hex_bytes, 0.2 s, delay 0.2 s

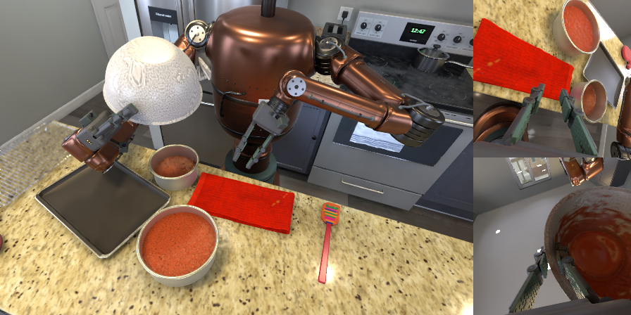R -231 354 522, 76 -62 -18, 23 1 97, 18. L 50 576 592, -47 83 -31, -88 -41 24, 37. Camera 712, 3 70 72, 100 -4 0

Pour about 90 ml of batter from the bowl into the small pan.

7D47F38088187D4798FF1800800800800800800BB2
